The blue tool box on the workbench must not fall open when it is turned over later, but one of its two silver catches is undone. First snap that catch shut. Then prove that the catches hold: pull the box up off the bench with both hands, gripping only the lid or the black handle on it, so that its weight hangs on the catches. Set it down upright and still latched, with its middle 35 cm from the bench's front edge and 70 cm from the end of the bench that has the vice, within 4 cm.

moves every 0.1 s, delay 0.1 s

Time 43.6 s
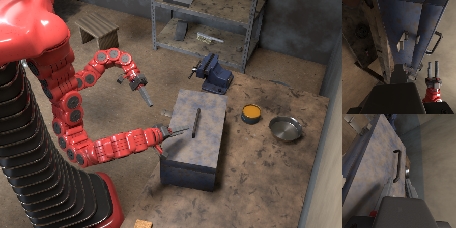C547 R508782491571541557556418488028e419782459 L472807547549543424555417489000e397791576

R497498501
hold
hold
hold
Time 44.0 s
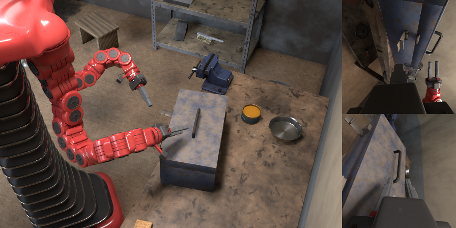C547 R508782491571541557556418488028e419782459 L472807547549543424555417489000e397791576

R508505507 L502508500e498506506
R518511514500501499500 L504518500501500500500e496512512
R525515520 L507528499e494517519
R525515520 L508532498e495517518
R521511518 L513531498
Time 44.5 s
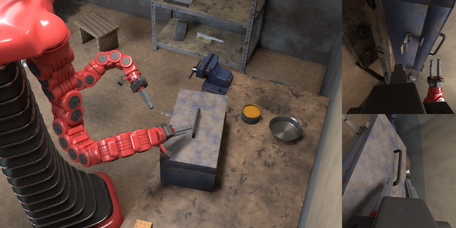C547 R513785494571540557556418488028e422783461 L473812546548543424555417488000e396794579

R516508514 L518525497
R512505510 L521507496
R509504508500501500472 L521490496
R505503505 L517475497
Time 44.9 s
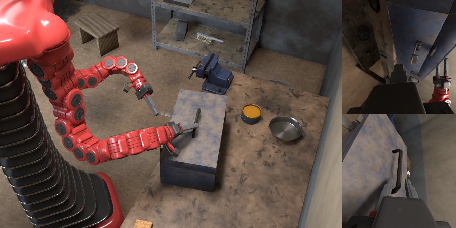C547 R519789500572540557556418488028e426785465 L479821545548543424555417488000e399797583

L515468497
R499499501 L516466496
L520469495
L520477495
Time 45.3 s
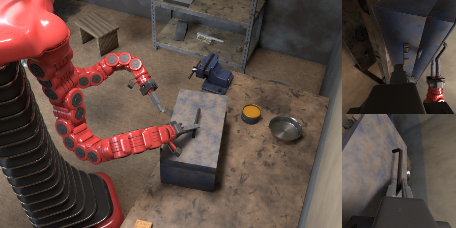C547 R521790501572540557556418487012e428785466 L485812544548544424555417488000e405793583

L518484496
L515490497
L512493498
L510496498
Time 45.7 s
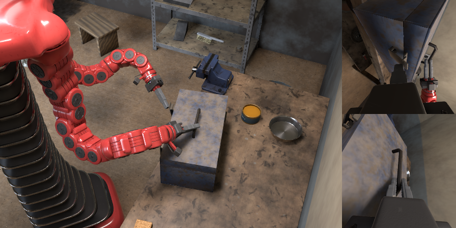C547 R521790501572540557556418487011e427785466 L491806543548544424555417488000e412789583

L508497498
L506497499
hold
hold
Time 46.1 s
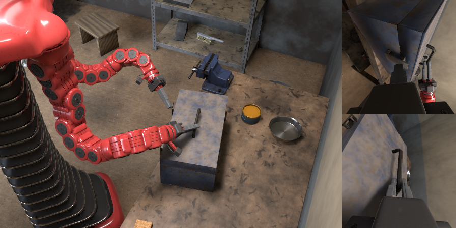C547 R521790501572540556556418487011e428785466 L494805542548544424555418488000e414788583

hold
hold
L493487500
L486476501501498499510
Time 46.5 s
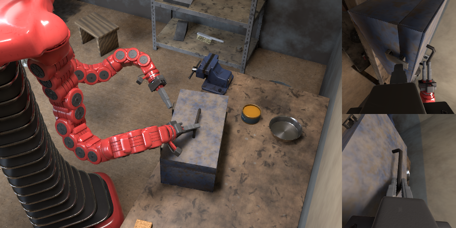C547 R521790501572540556555418487011e427785466 L494805542548544424555418487000e415788583

L486462499505494501500
L492459495510490504522
L506457488513486506500e514471477
L518459483515485506512
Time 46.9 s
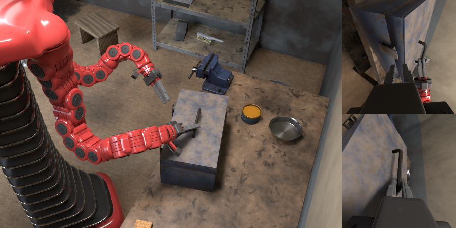C547 R521790501572540556555418487011e427785466 L491793542553550432558420486022e412784579

L529468478515484506500
L537476475515484506500
L542484473515483506500
L544488473515484506500
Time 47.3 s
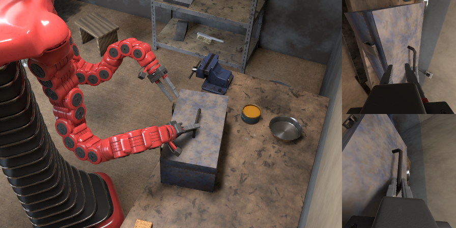C547 R521790501572540556555418487011e427785466 L501784534559565452567428484028e422773570

L544494473512488504500
L543502474507492502500
L536511479
L528516484501498499500
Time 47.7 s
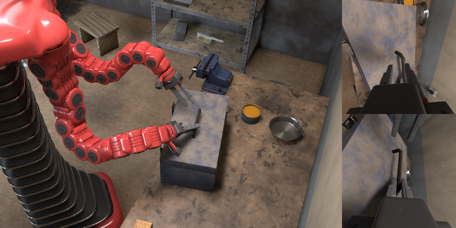C547 R521790501572540556555418487011e427785466 L517783525560574469573434484028e436762557

L518517489
L513516493
L508514495
L506511497
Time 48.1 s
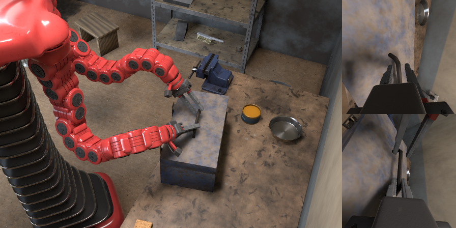C547 R521790501572540556555418487011e427785466 L524789520560574470573434484028e440761554

L503506498
hold
hold
L498500501500500499472
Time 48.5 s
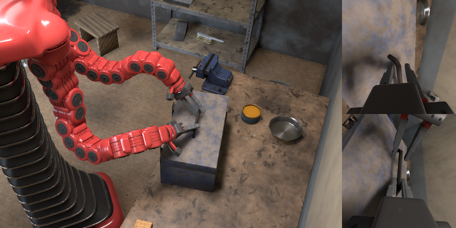C547 R521790501572540556555418487011e427785466 L526791519561574470573433484028e441762553

hold
hold
hold
hold
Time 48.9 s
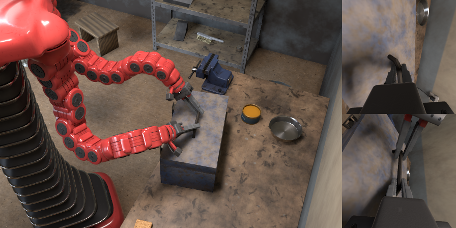C547 R521790501572540556555418487011e427785466 L526791520561573470572433484011e440762553

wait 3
R498495500 L498495501
R498490500 L499490501
R498482500 L499482501
R497473500 L498473501
R496463501 L497462501
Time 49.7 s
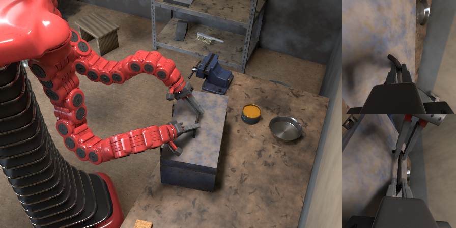C547 R522789501572541556557419487011e428784465 L526791519560574470573434484011e441761553

R494455500 L495454502
R496453500 L497452501
R497456500 L499456501
R498465500 L500464501
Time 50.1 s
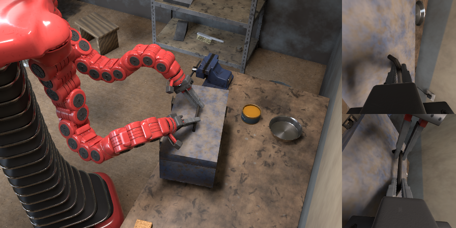C547 R521778501571542556557419488011e431779463 L525780519560574470573434484011e443755552

R498472501 L499471502
R497480501 L498479502
hold
hold
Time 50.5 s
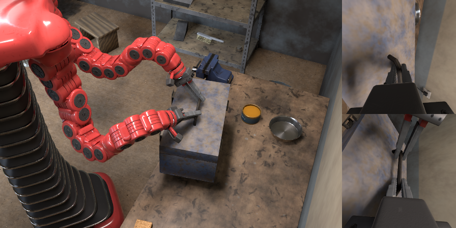C547 R521770501572542556557419488011e435775461 L526772519560574470573434484011e445749551

hold
hold
R502495494 L503494495500501500500
R507497487501500499500 L509496488
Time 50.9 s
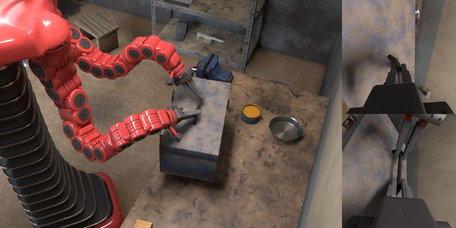C547 R522769501572541556556418488011e435775461 L526771519561574470573433484011e445749551

R514498479500501499500 L516498480500502499500
R518501474 L520499475499502498500
R522505470500502499500 L524503471499502498500
R524509468501502499500 L525507469499503499500
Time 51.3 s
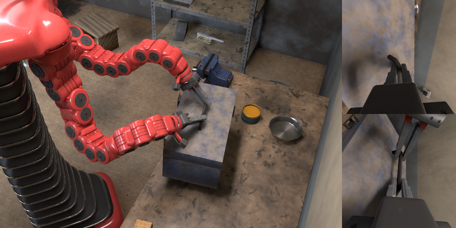C547 R527771494573541555556418487011e438774459 L533773512560574469573434483011e449746549

R522518470501503500500 L522515472
R518525475500503500500 L516521477499502498500
R510529484 L507525486499502499500
R503527491500503500500 L501522494
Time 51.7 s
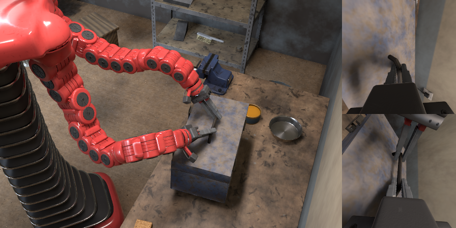C547 R536779484574541554556418486011e442774456 L542781501559574467572434480011e455740544

R499520497 L496515500
R497513499 L494508502
R497508499 L494504502
R497506498 L495503501
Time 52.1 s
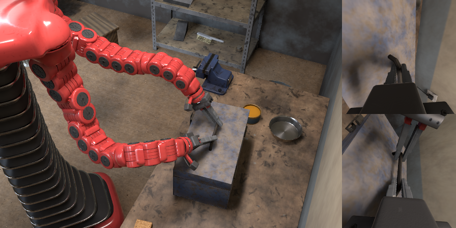C547 R537787483574540554555418484011e440779457 L543789501558574466572434480011e456741544

R497505498 L496503501
R497504499 L496503501
R497502500
hold
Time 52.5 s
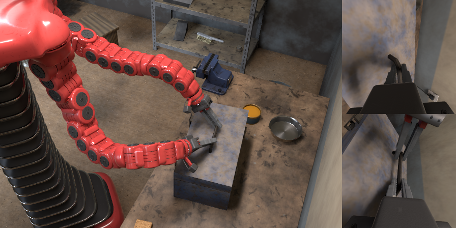C547 R537789482575539553554418484011e440780458 L543791500559573466571433479011e456743544

hold
hold
R498498500 L498501501500499500517
R497497499 L498498501
R497496499 L493492504
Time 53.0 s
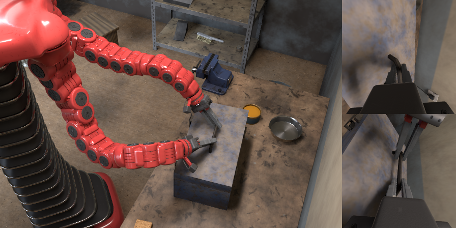C547 R537790482575539553554418484011e440780458 L543791500559573466571433479016e456742544

R498496499 L487483509
R502496494 L480474517
R507496489499501500500 L477469524500500501518
R514496480499502500500 L478468531
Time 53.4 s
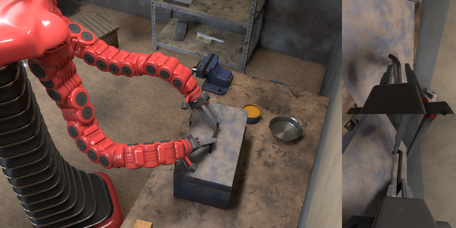C547 R537789482575540553555418484011e440780458 L540786503560573466571432480028e453746545

R520497473499504500500 L482468536500501501527
R525497466499505500500 L485471540
R528497462499506500500 L488474541500501501519
R530497459499506500500 L491477537
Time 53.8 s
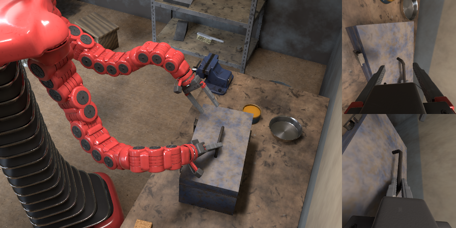C547 R543789475575540552555418484011e446777455 L533776515560573466571432480070e450748552

R530497459499506500500 L493483531
R527496461499506500500 L495489520
R523496465499506500500
R518496470
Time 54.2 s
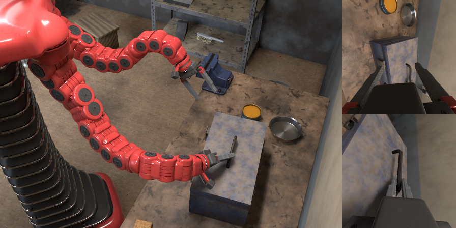C547 R554789463577540549554418482011e455770449 L531769526560573466571432480080e450746559

R514496476
R508496484500504500500
hold
R500496496
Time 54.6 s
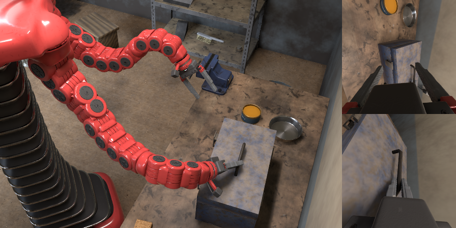C547 R559790455579540547553418480011e461765446 L531769526559573466571433480080e450746559

R499496497500502500500
hold
hold
hold
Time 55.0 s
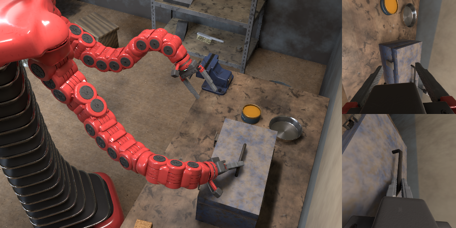C547 R560789454579540546554418480011e461764446 L531769526559573466572433480080e450746559

hold
hold
L498498500
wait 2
R499499499500502500517
R497498499
R489494495
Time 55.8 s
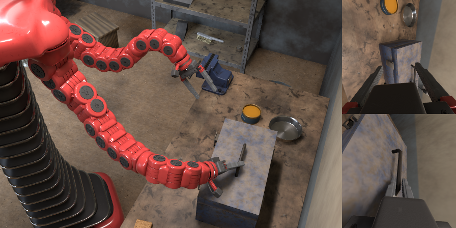C547 R560789454579540546553418480021e461765446 L531769526559573466572433480080e450746559

R479487491501501500506
R468477485
R462469482500500499532 L498498501
R459463481 L498498500
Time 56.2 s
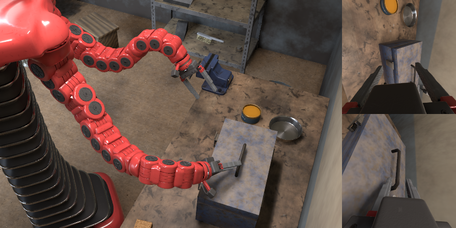C547 R553785450580541544553418479040e456766444 L531769526559573466572433480080e450746559

R461459483500499500532
R467459486
R474466490
R483477494
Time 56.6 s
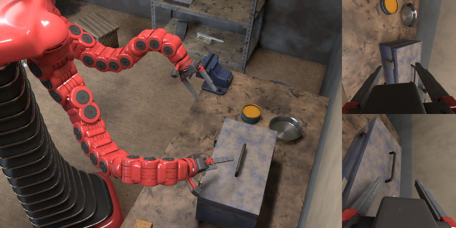C547 R541772445580541544553418479080e446763438 L531769526559573466572433480080e450746559

hold
hold
hold
R499498501
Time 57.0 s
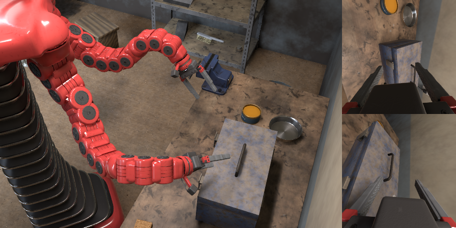C547 R538768444580541544553418479080e443761435 L531769526559573466572433480080e450746559

hold
hold
hold
R499497501
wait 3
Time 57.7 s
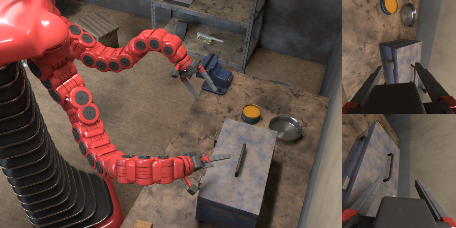C547 R538768444580541545553418479080e444761435 L531769526559573466572433480080e450746559

hold
hold
hold
hold
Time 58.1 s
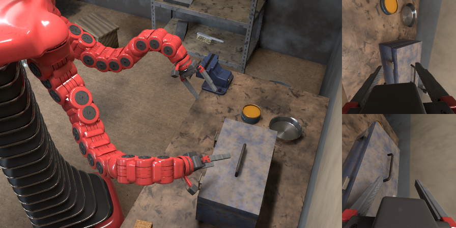C547 R538768444580541545553418479080e444761435 L531769526559573466572433480080e450746559

hold
hold
hold
hold
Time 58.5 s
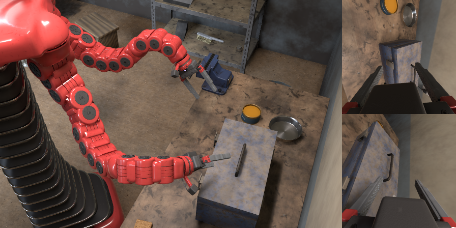C547 R538768444580541545553418479080e444761435 L531769526559573466572433480080e450746559

done
